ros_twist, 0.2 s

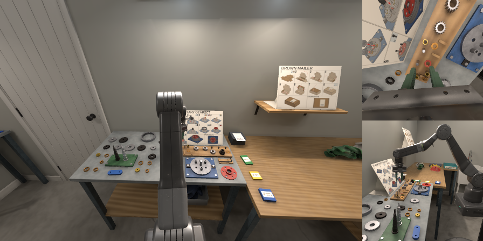R 679 -75 990, 0 0 -100, -91 -41 0, 33. Base. Camera -77 -8 1553, 87 -8 -49, -9 -100 0

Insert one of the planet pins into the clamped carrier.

twist: {linear: {x: 0.010, y: -0.056, z: -0.113}, angular: {x: 0.00, y: 0.00, z: 0.04}}
gripper: {position: 0.027}
cmd_vel: {linear: {x: 0.000, y: 0.000}, angular: {z: 0.00}}
